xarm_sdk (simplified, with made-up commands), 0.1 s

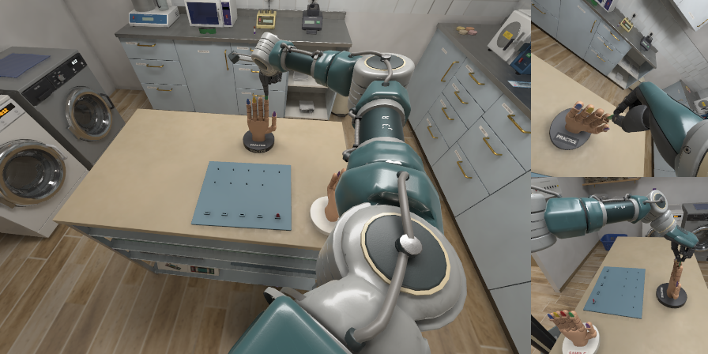R 605 -605 270, 4 -7 -100, 59 -80 8, 0, tips 16 41 124, 17 53 126, 7 45 63, -10 43 56, -22 42 50. Base. Camera 105 -61 717, 41 -44 -80, -73 -68 0
arm.set_servo_cartesian([605.5, -604.5, 270.5, 175.4, 0.2, 36.5])
arm.set_gripper_position(0)
arm.move_thumb(15.6, 40.6, 124.4)
arm.move_index(17.2, 53.3, 126.0)
arm.move_middle(6.7, 44.5, 62.6)
arm.move_ring(-10.5, 42.8, 55.6)
arm.move_little(-22.1, 41.8, 50.4)
base.move(0.0, 0.0, 0.0)

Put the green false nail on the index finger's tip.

arm.set_servo_cartesian([605.6, -604.9, 262.5, 174.4, 0.3, 36.5])
arm.move_thumb(18.1, 51.6, 120.5)
arm.move_index(18.5, 40.9, 121.8)
arm.move_middle(6.7, 44.5, 62.5)
arm.move_ring(-10.7, 43.0, 55.4)
arm.move_little(-21.6, 41.8, 50.3)
base.move(0.0, -0.1, 0.0)
